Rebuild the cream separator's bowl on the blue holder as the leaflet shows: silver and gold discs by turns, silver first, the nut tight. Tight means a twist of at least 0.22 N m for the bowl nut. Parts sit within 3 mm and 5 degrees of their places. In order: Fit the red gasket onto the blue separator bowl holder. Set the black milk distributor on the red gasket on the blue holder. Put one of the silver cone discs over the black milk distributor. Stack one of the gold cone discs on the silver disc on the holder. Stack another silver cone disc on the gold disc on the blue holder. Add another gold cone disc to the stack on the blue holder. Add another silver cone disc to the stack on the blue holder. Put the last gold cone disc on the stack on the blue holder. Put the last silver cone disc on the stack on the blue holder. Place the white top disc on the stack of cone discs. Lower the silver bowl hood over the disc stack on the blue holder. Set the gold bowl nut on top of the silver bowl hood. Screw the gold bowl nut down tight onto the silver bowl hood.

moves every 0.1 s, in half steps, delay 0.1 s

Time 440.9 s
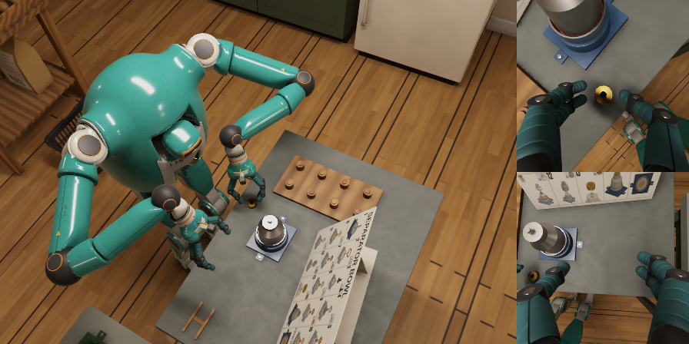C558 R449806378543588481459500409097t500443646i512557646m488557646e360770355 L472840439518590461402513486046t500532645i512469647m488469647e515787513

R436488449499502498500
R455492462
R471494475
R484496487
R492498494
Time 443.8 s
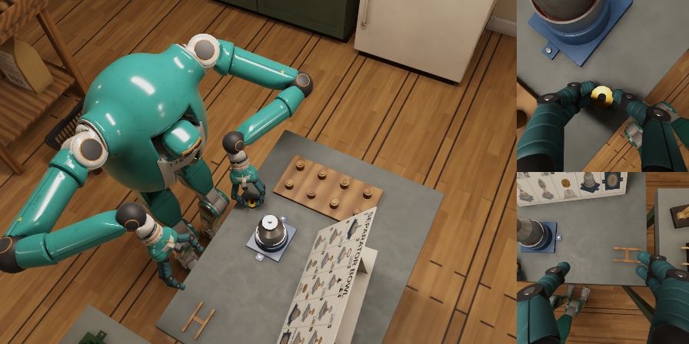C558 R433803366544588479458500409097t500443646i512557646m488557646e335759359 L473847439517591462402513487026t500522645i512481646m488477647e514791515

L500442500i500502500
L500420500t500495498m500507498
L505404490t500494498i500502499m500508498
L509402479500500500500t500493498i500502499m500509498
L522412458t500493498i500502499
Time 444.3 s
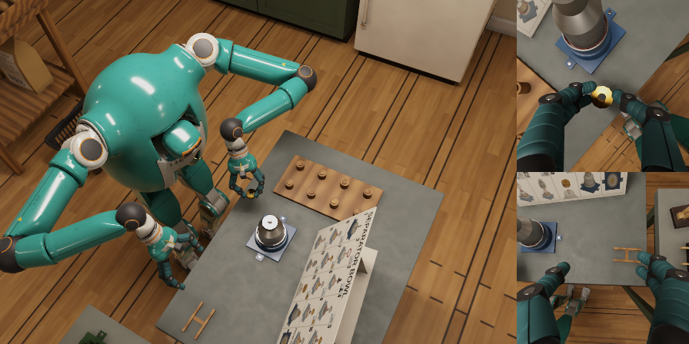C558 R433802366544588479458500409097t500443646i512557646m488557646e335759359 L473827437517591461402513487024t500521645i512483645m488477647e517781512

L532428436m500510497
L539446419t500493498i500502500
L543460411
L544476413
L539490419
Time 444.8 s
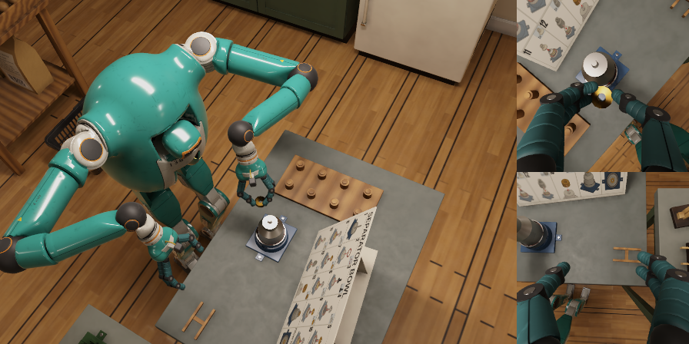C558 R433803366544588479458500409097t500443646i512557646m488557646e335759359 L483812418517591462402512487023t500521645i512486645m488477647e516770501

L527504443
L517510467
L508512488
L502510496
hold
